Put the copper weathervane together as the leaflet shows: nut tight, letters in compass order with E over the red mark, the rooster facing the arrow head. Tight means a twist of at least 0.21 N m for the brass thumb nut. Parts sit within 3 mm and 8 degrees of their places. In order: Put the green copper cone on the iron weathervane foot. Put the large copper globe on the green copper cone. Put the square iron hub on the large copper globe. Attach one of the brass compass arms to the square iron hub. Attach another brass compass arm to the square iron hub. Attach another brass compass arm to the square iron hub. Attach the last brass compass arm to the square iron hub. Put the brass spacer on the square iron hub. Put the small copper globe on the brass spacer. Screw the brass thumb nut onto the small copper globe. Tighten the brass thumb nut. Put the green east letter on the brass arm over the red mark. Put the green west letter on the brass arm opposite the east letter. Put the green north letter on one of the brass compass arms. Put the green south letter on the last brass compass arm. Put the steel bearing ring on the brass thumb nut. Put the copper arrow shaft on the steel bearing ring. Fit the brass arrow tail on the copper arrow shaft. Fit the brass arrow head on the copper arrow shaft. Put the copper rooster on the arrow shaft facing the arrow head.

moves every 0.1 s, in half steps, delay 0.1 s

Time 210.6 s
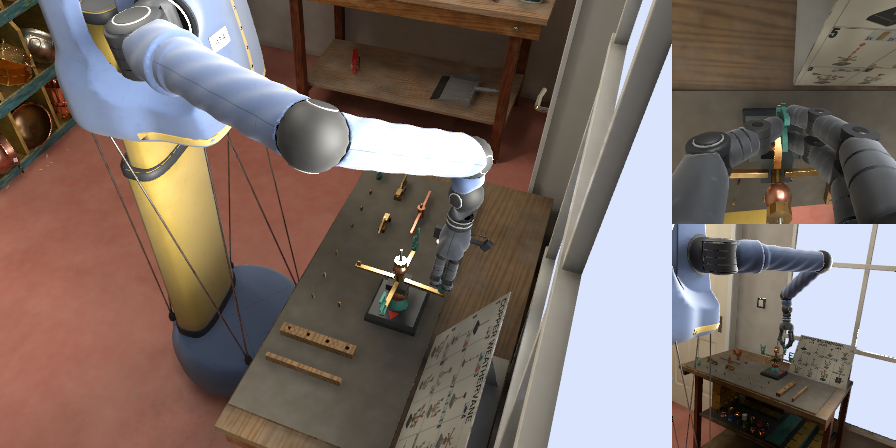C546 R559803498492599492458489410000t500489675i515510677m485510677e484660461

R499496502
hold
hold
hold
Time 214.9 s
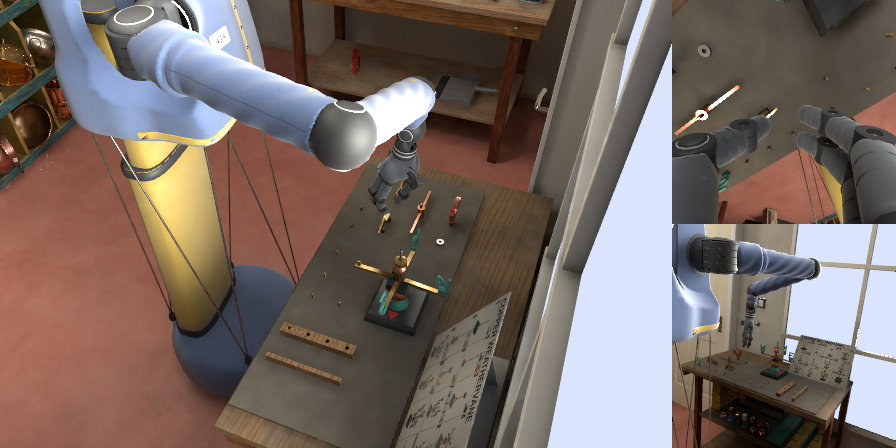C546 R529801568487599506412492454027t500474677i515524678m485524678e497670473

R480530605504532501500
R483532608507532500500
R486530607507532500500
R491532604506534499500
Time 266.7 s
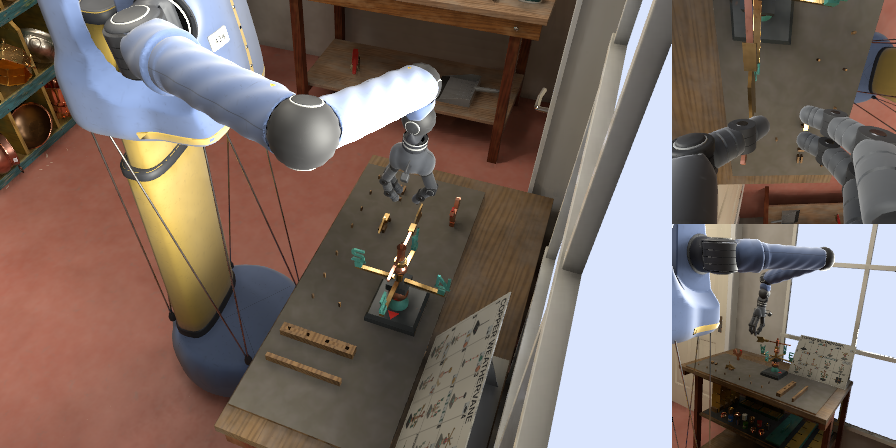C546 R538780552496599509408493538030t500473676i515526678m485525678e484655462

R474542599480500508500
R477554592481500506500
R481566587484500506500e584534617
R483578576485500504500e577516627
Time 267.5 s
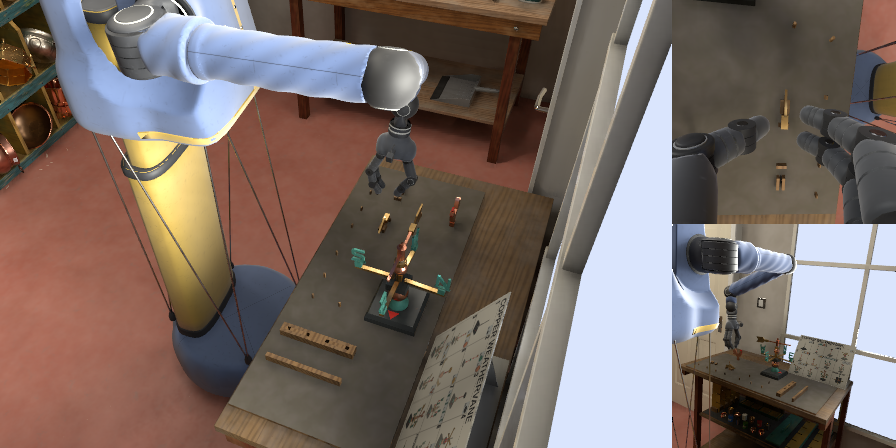C546 R529809587488598485408495540030t500473676i515526678m485525678e519667511

R495590514
R497568508e500570507
R497550505e495558497
R499524502
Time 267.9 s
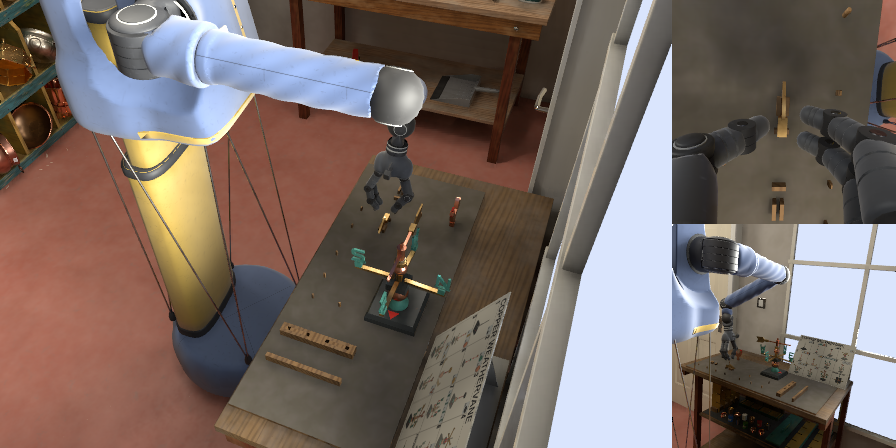C546 R528828590487598483408495540030t500473676i515526678m485526678e522683518

R499506502
hold
hold
R499512504
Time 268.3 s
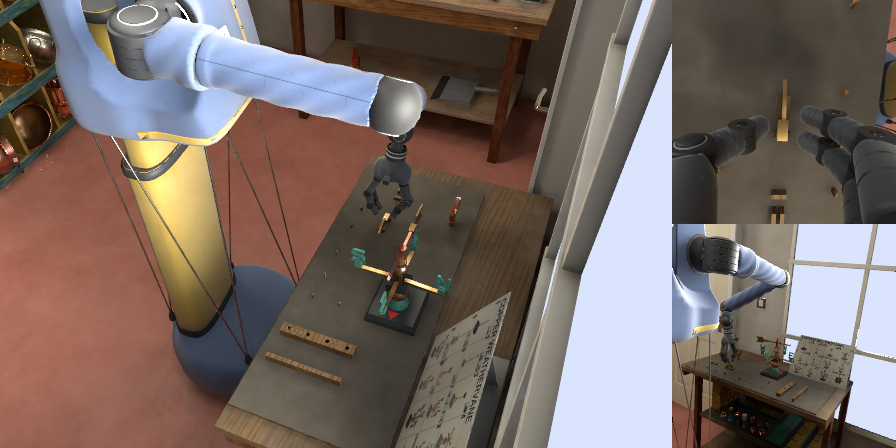C546 R528831590488598483408496540030t500473676i515526678m485525678e521687518

R499526504
R498532503
R498528503500500500500
R499524504
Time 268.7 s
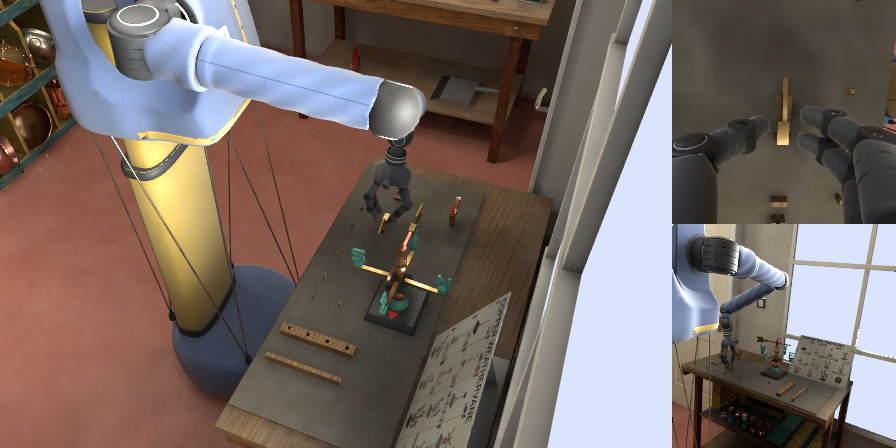C546 R528836590488598483408496540030t500473676i515526678m485525678e521690519

R499522504
R498514503
hold
hold
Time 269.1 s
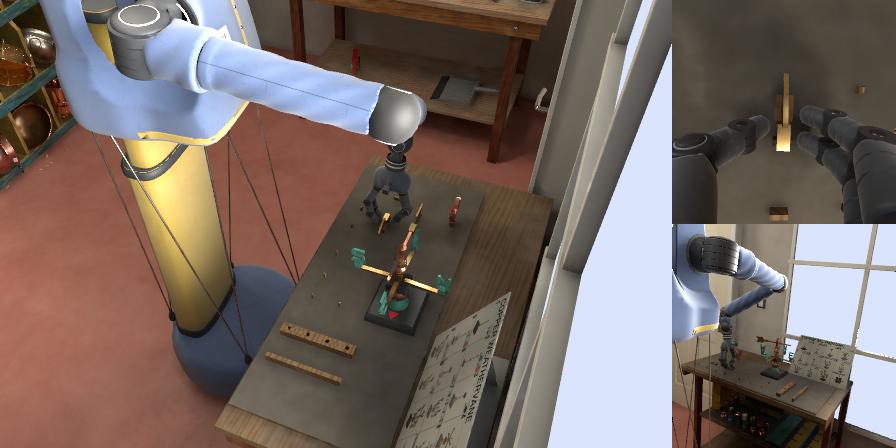C546 R528841590488598483408495540030t500473676i515526678m485526678e521694520

Rt500504500i500496500m500496500
Ri500495500
Rt500504500m500496500
Rt500504500i500495500m500496500
Rt500504500i500495500m500496500
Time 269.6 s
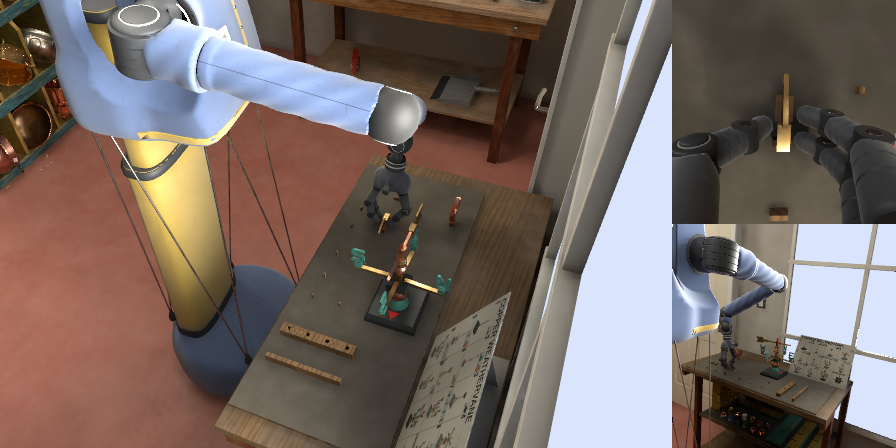C546 R528841590488598483408496540023t500477676i515522678m485522678e521694520

Rt500504500i500495500m500496500
Rt500504500i500495500m500496500
Rt500504500i500495500m500496500
Rt500504500i500495500m500496500
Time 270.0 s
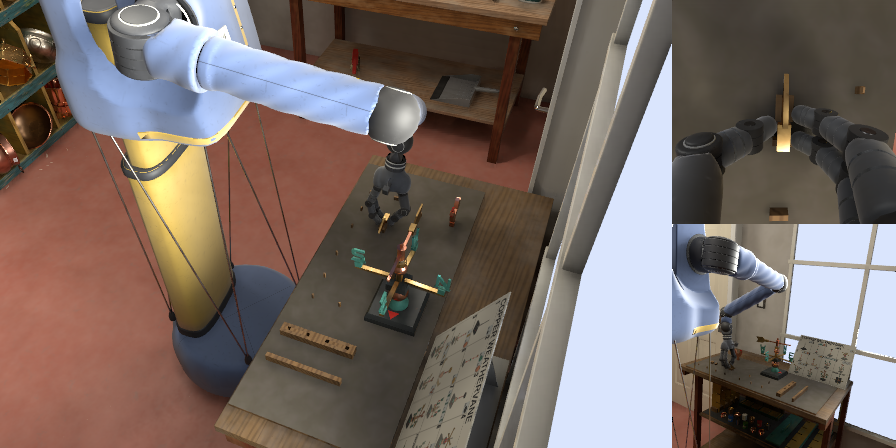C546 R528841590488598483408496540013t500481676i515517678m485518678e521694520

Rt500499500i500495500m500501500
Rt500499500i500495500m500501500
R499498502t500504499i500497499m500496499
Rt500514494i500493496m500489496
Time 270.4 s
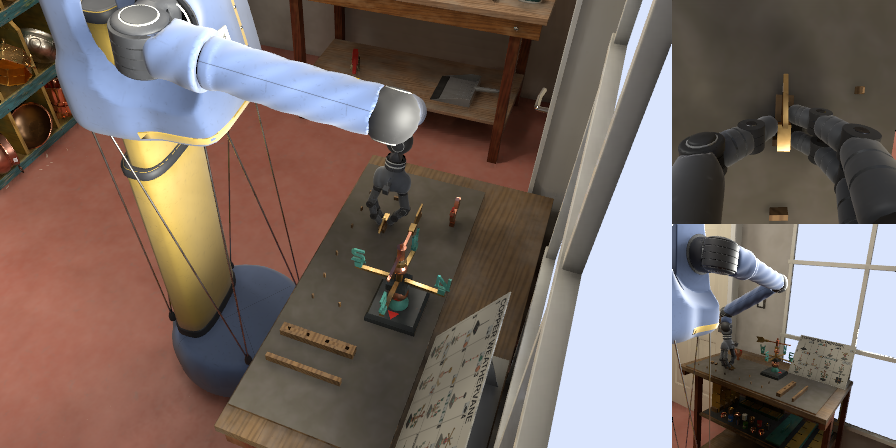C546 R528841590488598483408496540010t500482677i515512678m485518678e521694520

Rt500523490i500486493m500483493
Rt500524488i500483491m500481492
Rt500522490i500482492
hold
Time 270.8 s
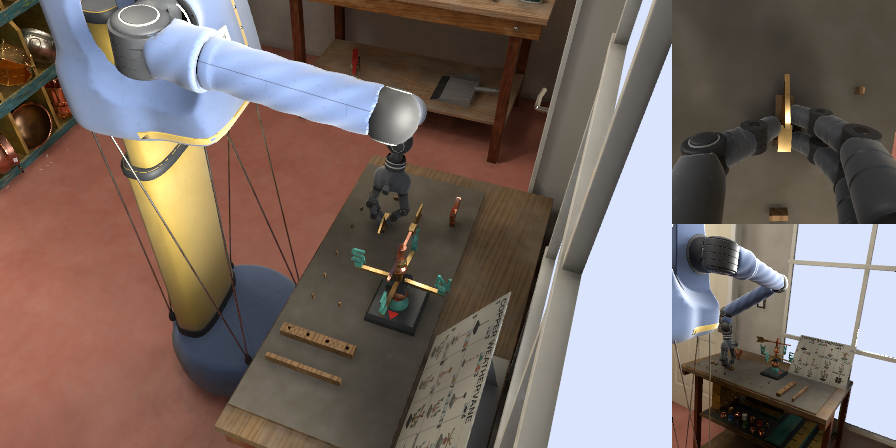C546 R528841590488598483408496540006t500486676i515512678m485516678e521694519

Rt500521490
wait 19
Rt500520490i500481491
hold
hold
R499484502
R499464502
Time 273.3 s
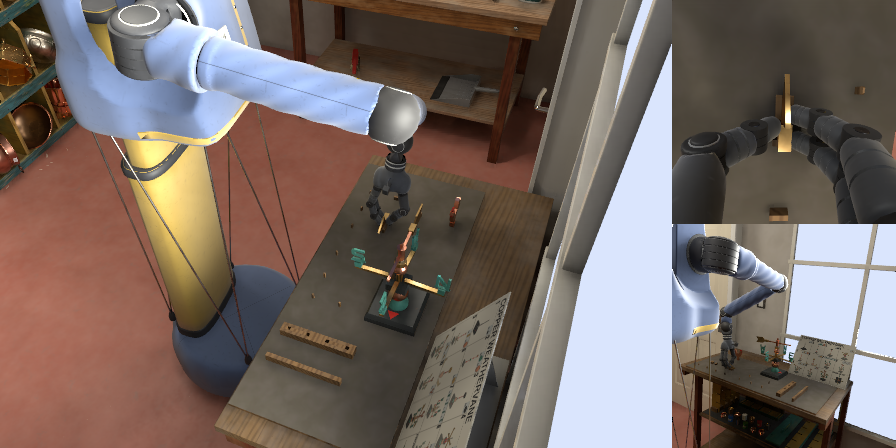C546 R528841590488598483408496540006t500486676i515512678m485516678e521694519

R499442502
R497428500e500448486
R493414493e498434479
R487404481
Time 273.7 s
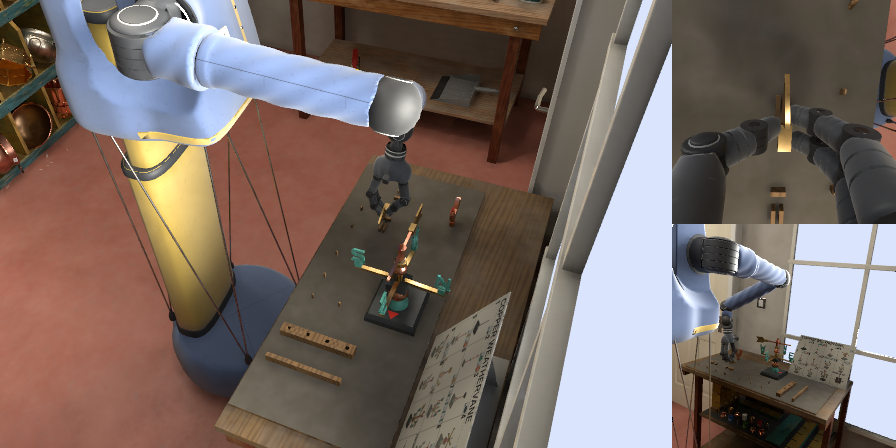C546 R528828590488598483408496540005t500486676i515512678m485516678e521686517

R478404465
R470412449499500504500
R461428434
R457440426e458452424
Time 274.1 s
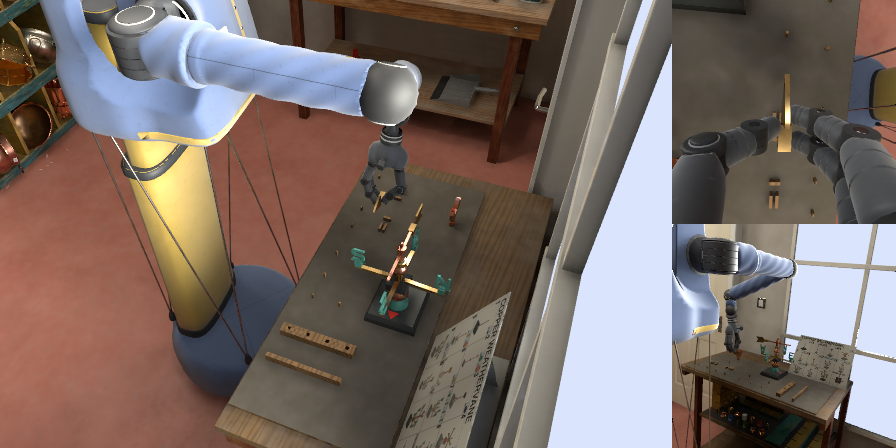C546 R523809580488598483408495540005t500486676i515512678m485516678e517671507

R454452419e451458419
R455458415498502503500e447462416
R457462411e443466421
R464460409e437464422
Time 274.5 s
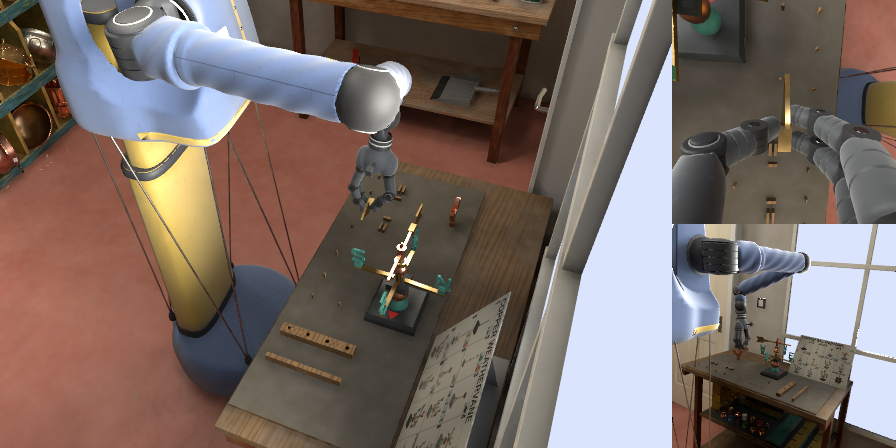C546 R514799562487598483409495540005t500486676i515512678m485516678e508662489

R469464408498500503500e433466418
R476464405e427468419
R485464404e424468424
R490464403498502503500e423470429
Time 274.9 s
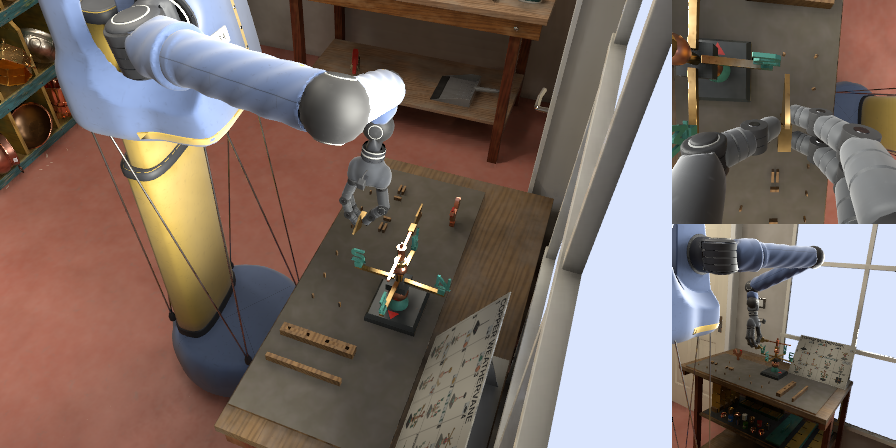C546 R509792541486597482409494540005t500486676i515512678m485516678e494654472

R497464403e424472437
R506466404e427472444
R513468404499500502500e431478452
R517466402e432480455
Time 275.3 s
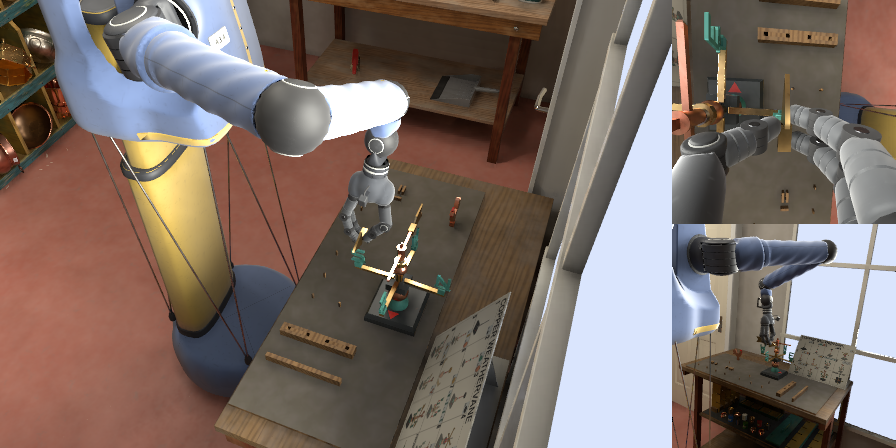C546 R510785519484597482409493541005t500486676i515512678m485516678e478647457

R520468402499500502500e439484462
R523468401e444486468
R523472404e451490473
R523474404497500500500e457492477
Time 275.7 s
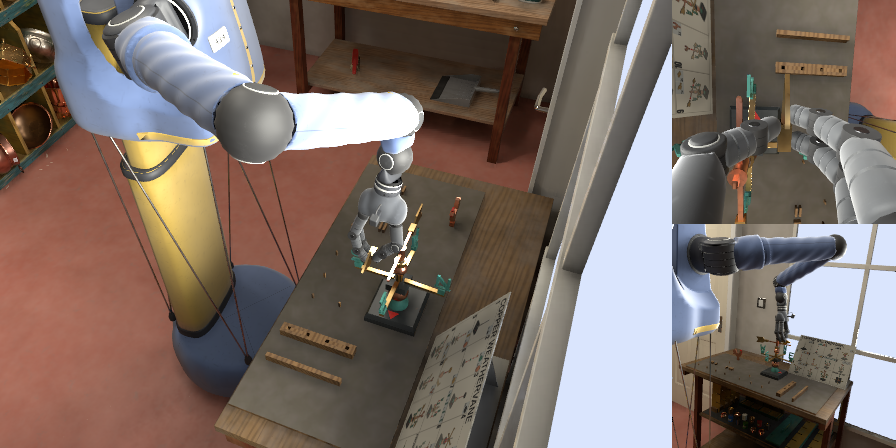C546 R515779498483597483409491541005t500486676i515512678m485516678e464643448

R518498415e471506482
R514532434e491526489
R509548460497500500500e505530496
R504546483
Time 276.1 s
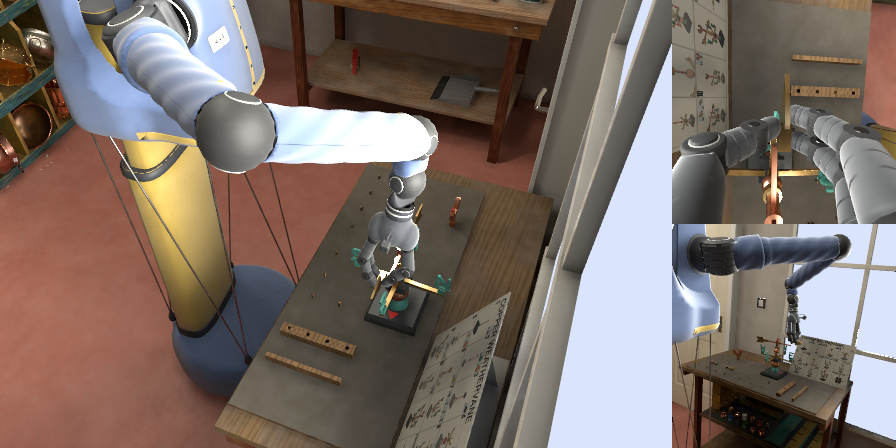C546 R519782480482597482409491541005t500486676i515512678m485516678e457643444

R500532500
hold
hold
R498496503
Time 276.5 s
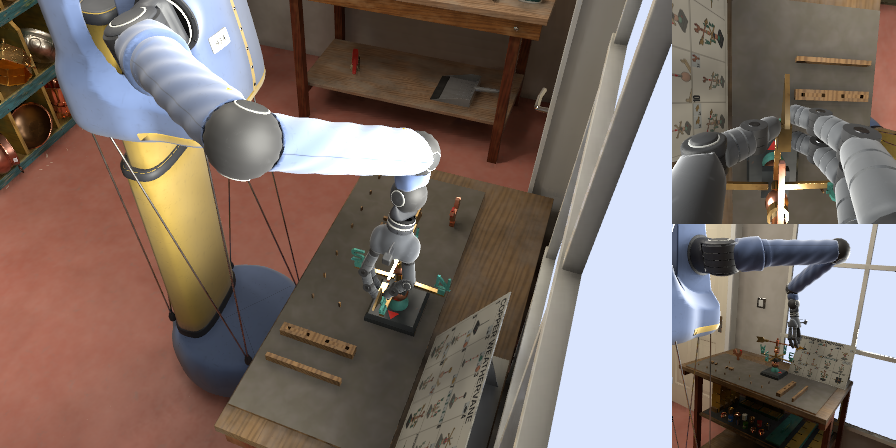C546 R520788479482597481409491541005t500486676i515512678m485516678e459647444

hold
R504498508
R509496516499498502500
R509496519499496502500
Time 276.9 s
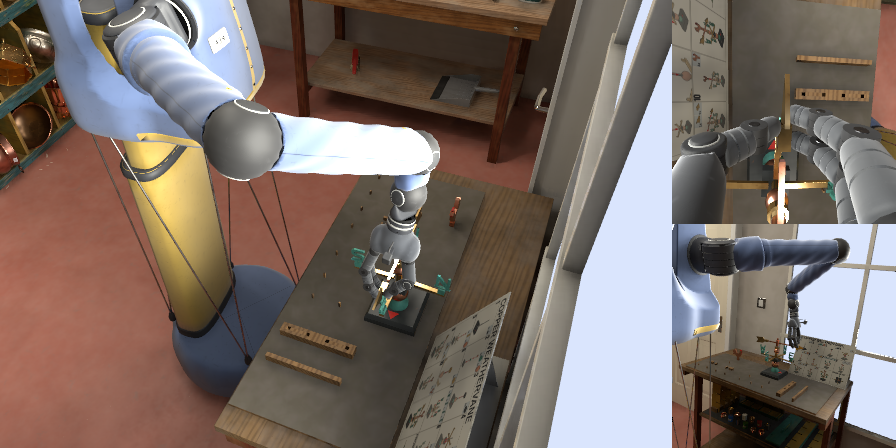C546 R520788480482597481409491541005t500486676i515512678m485516678e459648444

R506496516
R502496514
R502496511
R501496508
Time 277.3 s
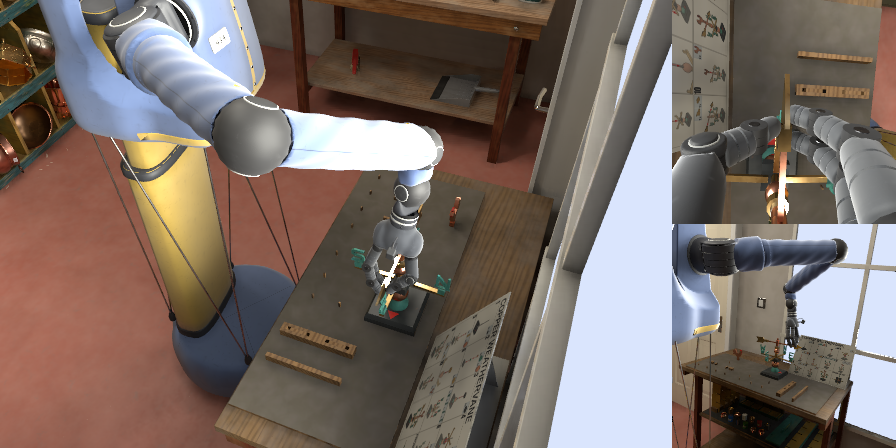C546 R522788483482596481409491540005t500486676i515512678m485516678e462647446

Rt500519491i500481491m500481492
hold
hold
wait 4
R500496510
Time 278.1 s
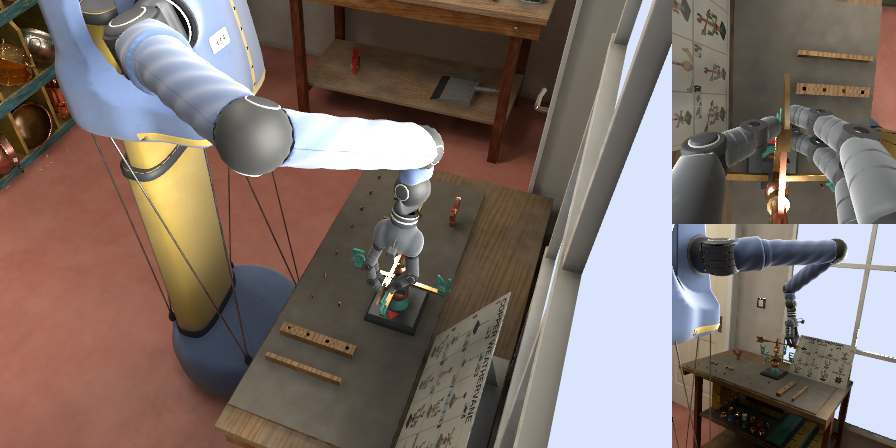C546 R522788483482596481409491540005t500485676i515511678m485516678e463648447

R503496517
R506496519
R506496519
R505496518
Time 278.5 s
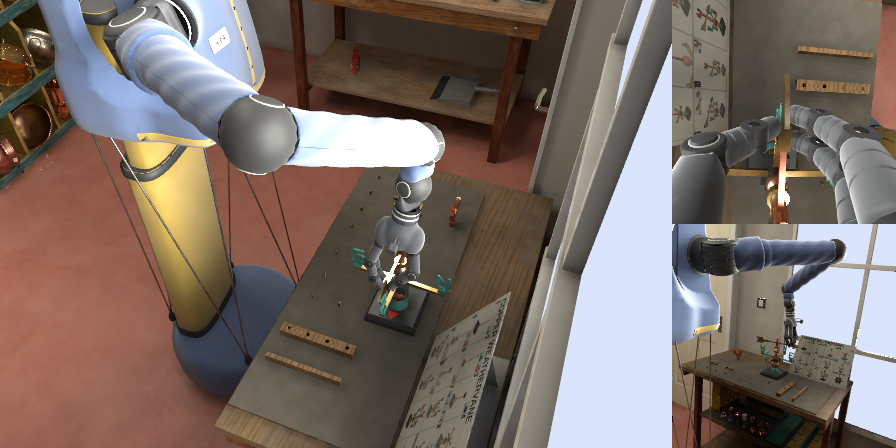C546 R523788486482596481409491540005t500485676i515511678m485516678e465648448

R505496518
hold
hold
hold
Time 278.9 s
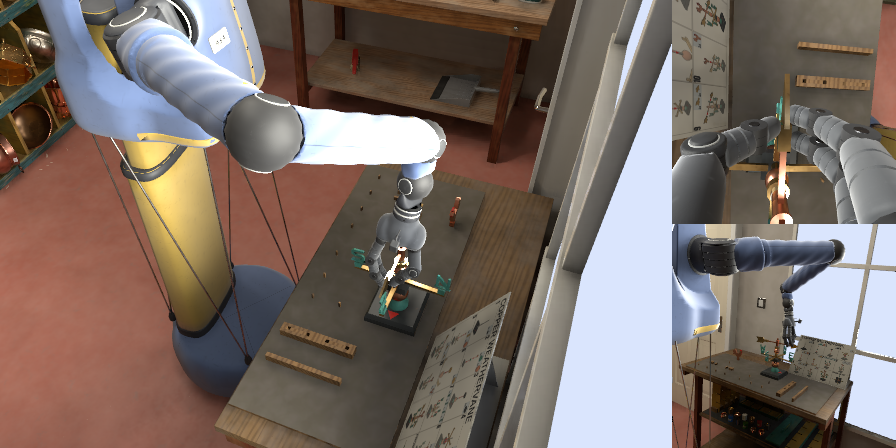C546 R524788488482596481409491540005t500485676i515511678m485516678e467648449

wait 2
Rt500510496i500490496m500490496
Rt500499500i500499500m500499500
Rt500499500i500502500m500502500
Rt500498500i500503500m500503500
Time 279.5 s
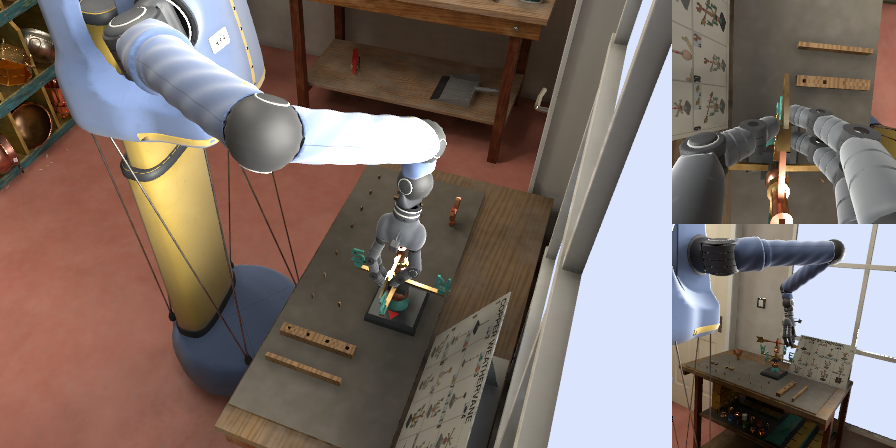C546 R524788488482596481409491540008t500483676i515512678m485516678e467648449

Rt500497500i500504500m500504500
Rt500492500i500511500m500508500
Rt500492500m500507500
Rm500504500
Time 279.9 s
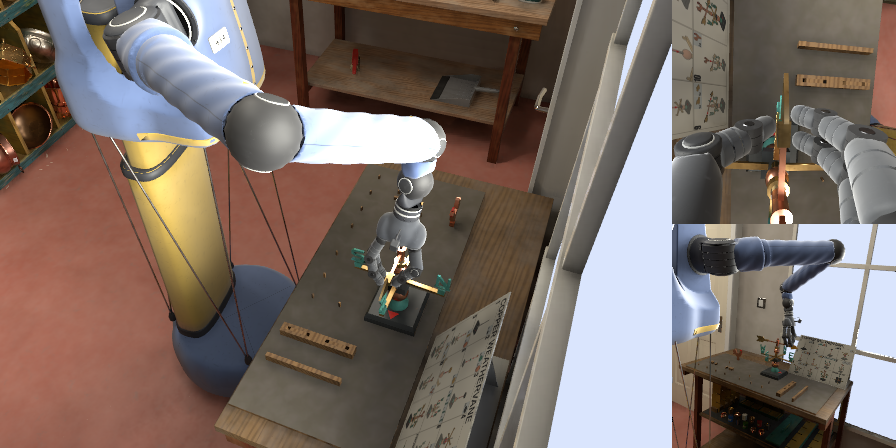C546 R524788488482596481409491540020t500478676i515519678m485522678e467648449

hold
hold
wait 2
R499472504
R501446506e493470503
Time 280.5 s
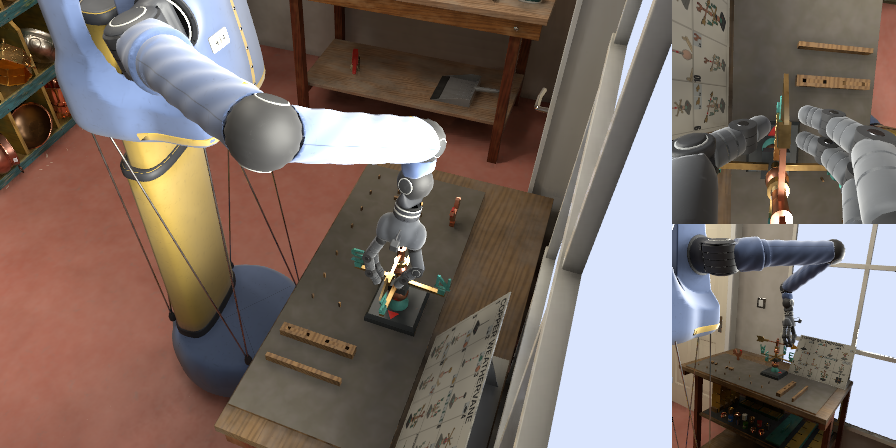C546 R524788488482596481409491540028t500474676i515524678m485525678e467648449

R509430521e500458510
R519432543501500498500e520438531
R538458568504500498500e542454544
R553486588506500499500e560484550
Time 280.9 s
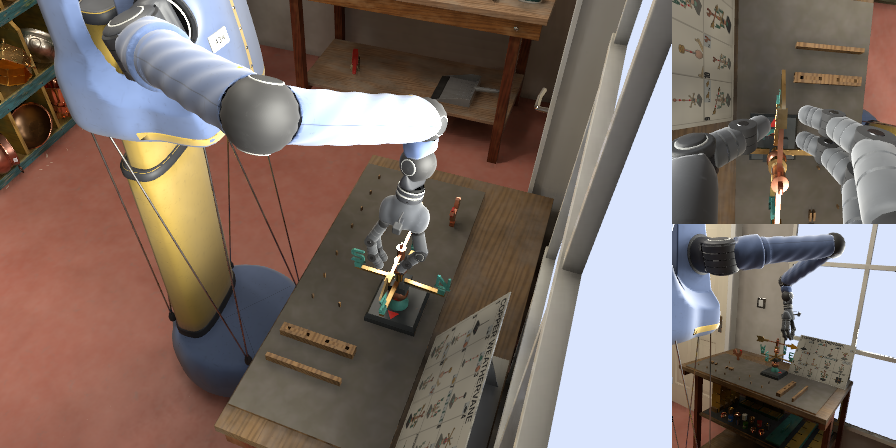C546 R526775492483597481409492539028t500474676i515524678m485525678e467638452

R556504598507500497500e566510549
R558504599506502495500
R552502597506502495500
R552500597506500495500
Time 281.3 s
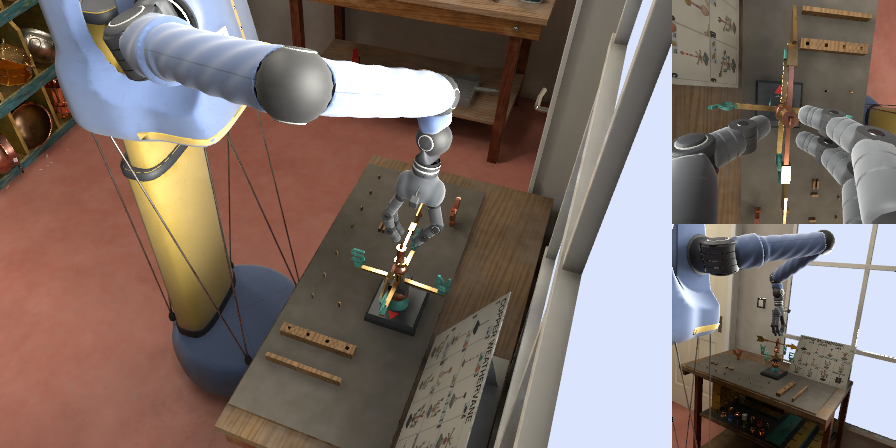C546 R538775512485598485409492540028t500474676i515524678m485525678e480636463

R553502598506500495500e556516549
R555504600506500495500e557516555
R556504601508500496500e554520552
R555504600508500496500e551522553
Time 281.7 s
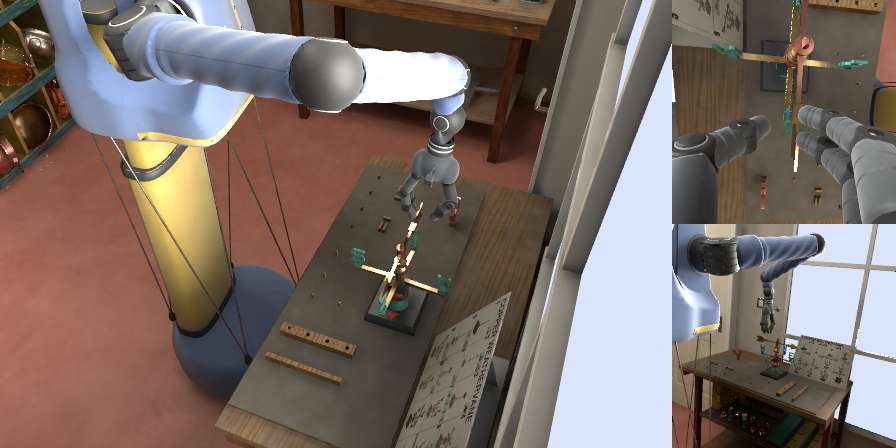C546 R549776533488599489408493540028t500474676i515524678m485525678e492639475

R556502598506500495500e550522554
R555502600506500495500e549522559
R553508598506500495500e548524561
R554514597506500495500e546532559
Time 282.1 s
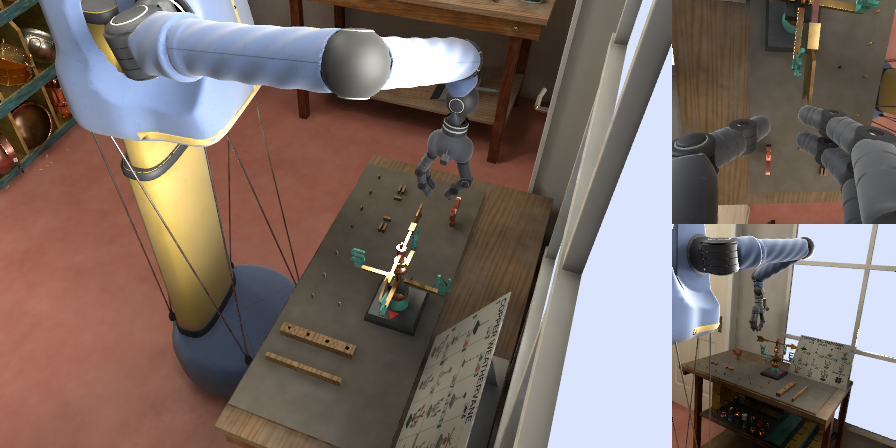C546 R561777555490599494408493539028t500474676i515524678m485525678e503643488

R552526593506500495500e545538561
R549540590506500495500e543552557
R545558583506500495500e539572549
R538576571505500493500e536580547
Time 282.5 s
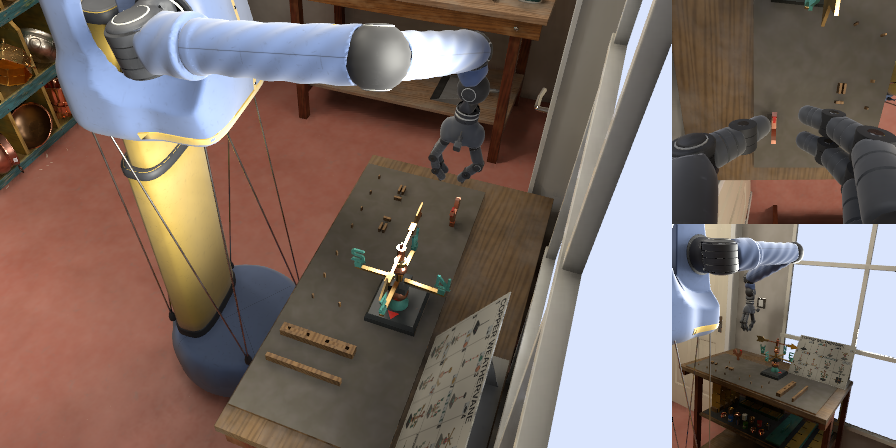C546 R572783575492600498408494539028t500474676i515524678m485525678e513650503

R529590552503500495500
R520596541
R510600524502500497500
R504596512
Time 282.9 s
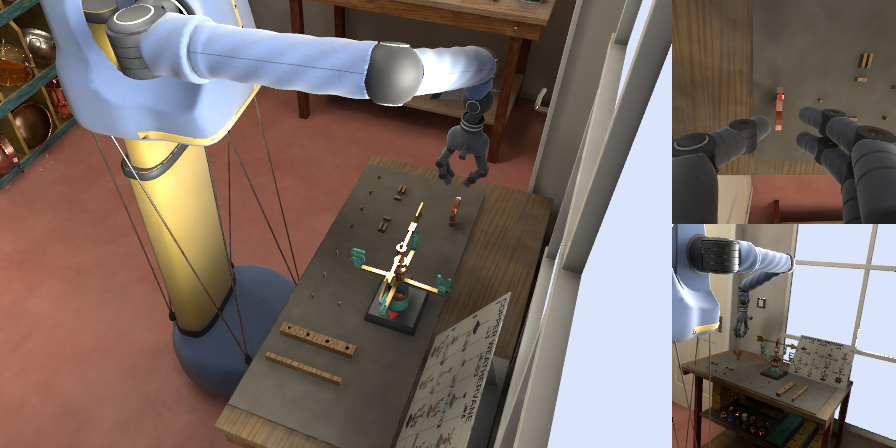C546 R579801587494600501408494539028t500474676i515524678m485525678e520666513

R501576506
R498554503
R497526500
R497508500
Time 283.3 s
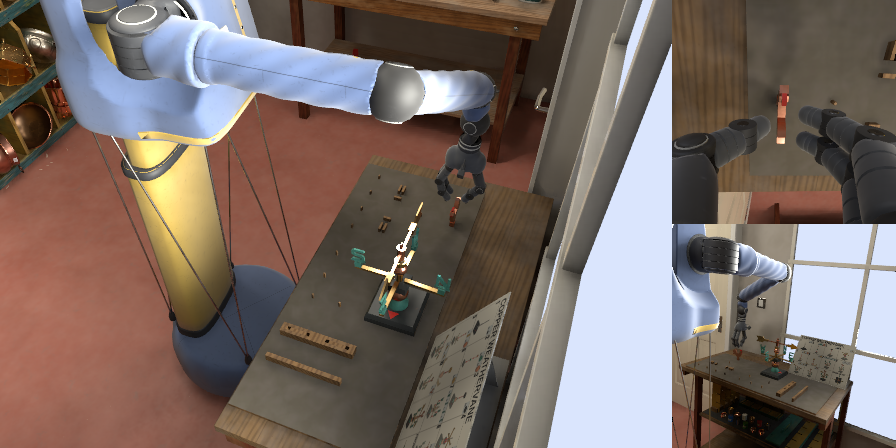C546 R580818589495600502408494539028t500474676i515524678m485525678e521678516

hold
hold
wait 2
R497500500
Re501496506
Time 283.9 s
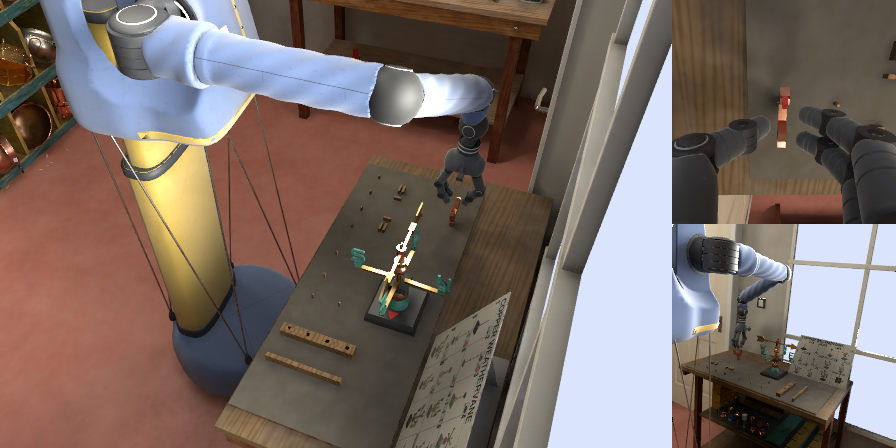C546 R580819589495600502408495539028t500474676i515524678m485525678e521679516

hold
hold
hold
hold
R500516503
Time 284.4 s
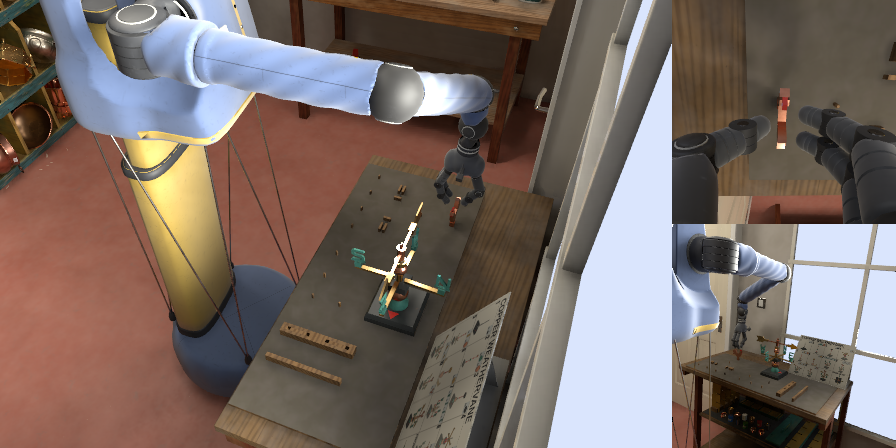C546 R579819589495600502408495539028t500474676i515524678m485525678e521678517

R499536504
R498544503
R500540503
R498538503
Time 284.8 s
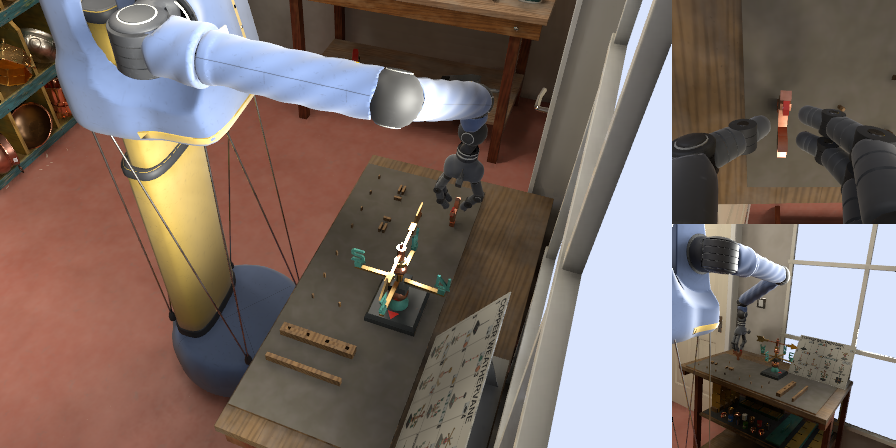C546 R580826589495600502408495539028t500474676i515524678m485525678e522683518

R498534503
R498532503
R498530503
R499516502
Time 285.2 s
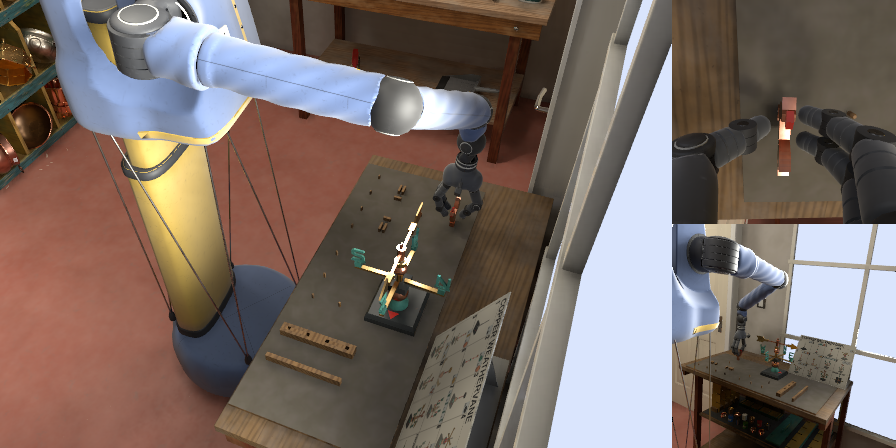C546 R580834589495600502408495539028t500474676i515524678m485525678e522689520

hold
hold
hold
R499498502t500503500i500496500m500496500
Rt500504500i500495500m500495500
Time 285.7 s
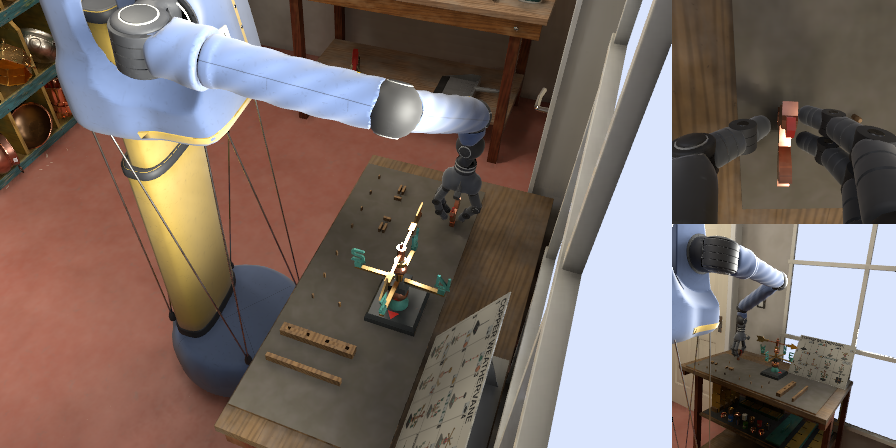C546 R580836589495600502408495539028t500474676i515524678m485525678e522690520

Rt500504500
Rt500504500i500495500m500495500
Rt500504500i500495500m500495500
Rt500504500i500495500m500495500
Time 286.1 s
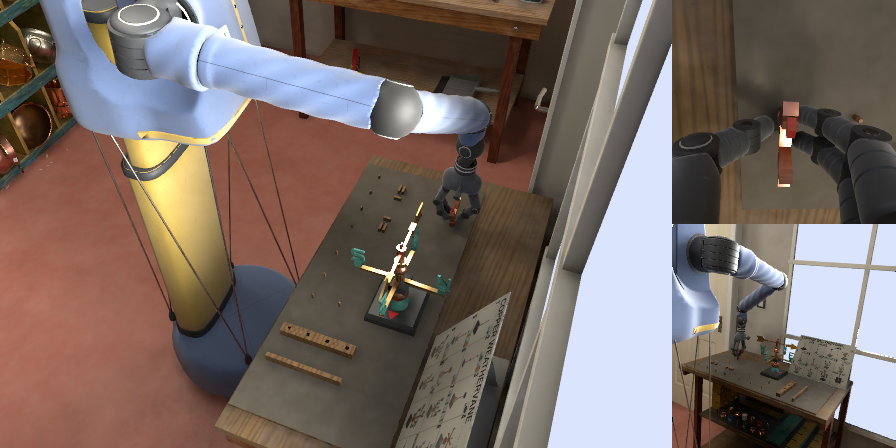C546 R580836589495600502408495539019t500478676i515519678m485520678e522690520

Rt500504500i500495500m500495500
Rt500504500i500495500m500495500
Rt500501500i500495500m500495500
Rt500504499i500497499m500497499
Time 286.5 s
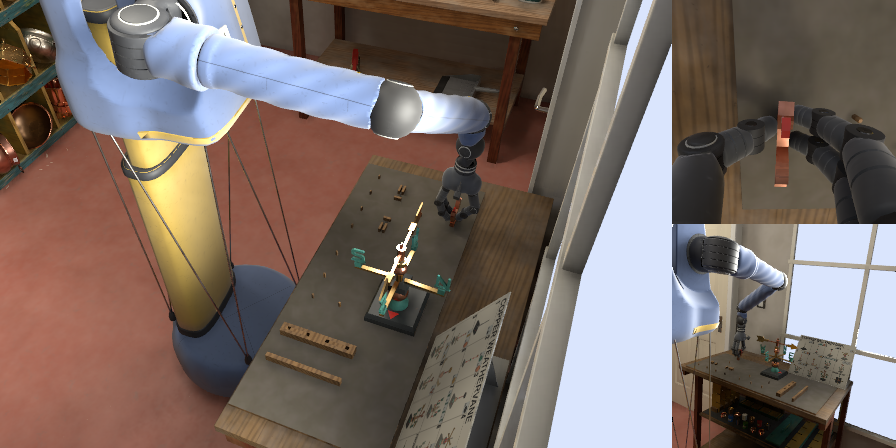C546 R580836589495600502408495539010t500482676i515515678m485515678e522690520

Rt500513494i500491495m500491495
Rt500522489i500485492m500485492
Rt500523489i500483492m500483492
hold
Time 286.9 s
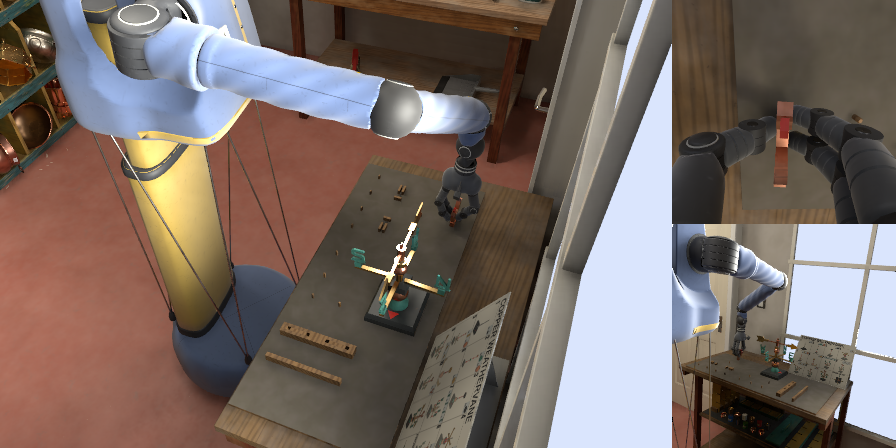C546 R580836589495600502408495539007t500483676i515513678m485513678e522690520

Ri500483493
hold
hold
R499476502
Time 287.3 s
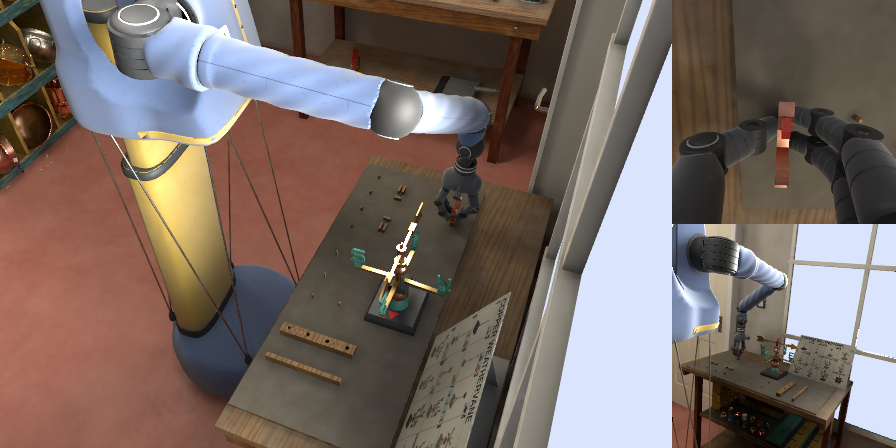C546 R580836589495600502408495539006t500485676i515513677m485513677e522690520

R499452502
R499430502
R496420502e498448486
R493406495e493440478
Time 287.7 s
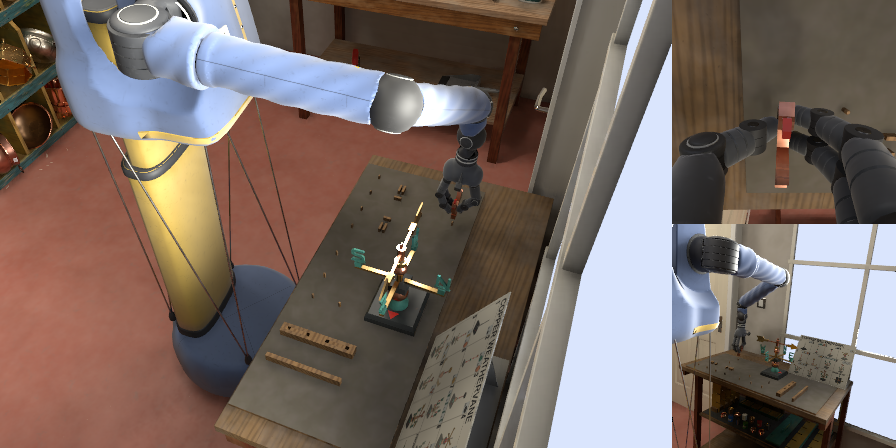C546 R579826589496600502408495539006t500485675i515513677m485513677e521685518

R491396489
R484394477e485428462
R477398469
R471404458
